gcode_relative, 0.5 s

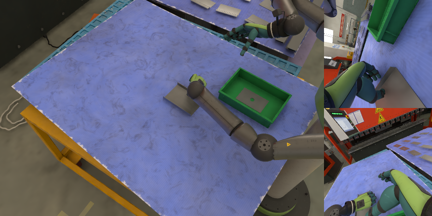R 475 -197 1210, 68 43 -59, 48 -88 -8, 96, tips 15 -12 123, 21 106 124, 4 106 125, -13 107 122, -28 104 102. L 626 -148 951, 40 -30 -87, 58 81 -1, 32, tips 15 -23 124, 21 -70 125, 4 -70 125, -12 -71 122, -27 -73 109. Camera 688 665 1995, 6 -56 -83, -100 -9 -1

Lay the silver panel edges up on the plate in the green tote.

T2 G91 G1 X-1.1 Y1.0 Z-0.1 A0.0 B0.0 C0.0 S17.9
T2 M100 (thumb) 0.0 -8.4 -0.2
T2 M100 (index) -0.3 8.4 0.6
T2 M100 (middle) 0.0 6.6 -0.4
T2 M100 (ring) 0.0 9.1 0.0
T2 M100 (little) -0.1 8.2 0.1
